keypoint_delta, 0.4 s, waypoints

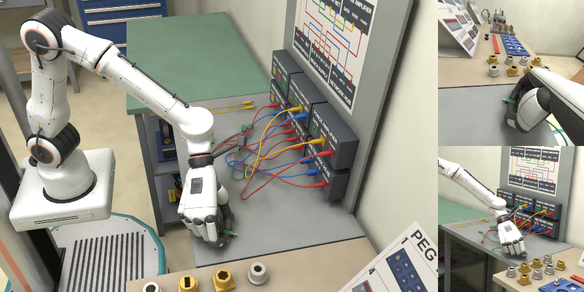R 1 777 608, 37 92 -12, -32 1 -95, 0, tips 24 54 155, 26 81 157, 9 61 105, -14 57 94, -31 56 84. Base. Camera 775, -2 62 78, 100 3 0

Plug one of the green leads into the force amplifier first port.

R500502500500501500500501500t501509495i502490494m500499495r500500496l501501496 B500500500
